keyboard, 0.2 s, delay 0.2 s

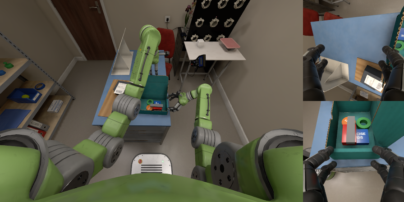R 141 667 403, -72 70 5, 5 -2 100, 79, tips 19 -48 146, 18 47 146, -18 47 146, -18 -48 147. L 18 435 572, 10 88 47, -5 47 -88, 120, tips 19 68 146, 18 -68 147, -18 -68 146, -18 68 147. Base. Head 0 57. Camera 1577, 0 84 54, 100 0 0

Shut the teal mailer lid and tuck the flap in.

R> z3 L> a1 f8 s33 x1
